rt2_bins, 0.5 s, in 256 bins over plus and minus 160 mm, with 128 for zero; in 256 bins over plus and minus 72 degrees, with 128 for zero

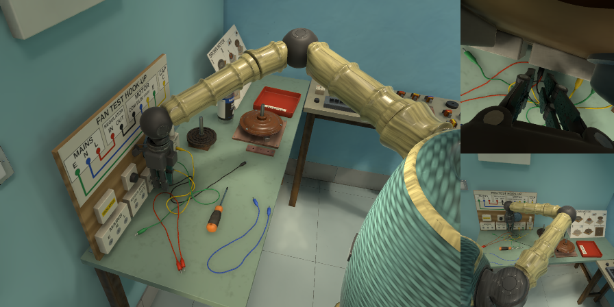R 774 -77 73, 5 -2 -100, 20 -98 3, 20. Camera 234 492 835, 36 -67 -65, -87 -49 2

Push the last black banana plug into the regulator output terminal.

0 98 88 154 133 120 90 190
